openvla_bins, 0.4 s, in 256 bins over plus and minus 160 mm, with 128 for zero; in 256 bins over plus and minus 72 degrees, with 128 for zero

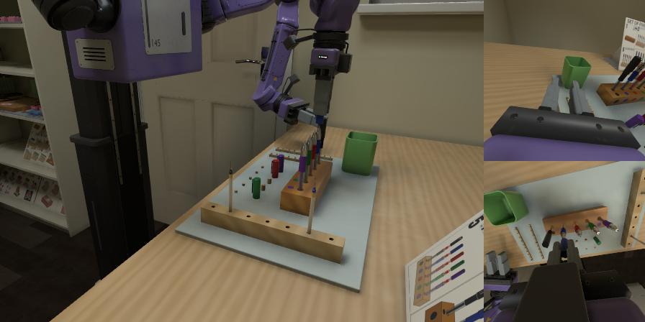R 173 -115 666, -3 93 37, -43 33 -84, 15. L 233 -118 909, 73 45 -52, -67 27 -70, 24. Base. Camera 333, 2 -93 -37

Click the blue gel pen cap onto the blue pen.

129 131 130 128 128 128 0 128 128 128 128 128 128 64 128 128 128
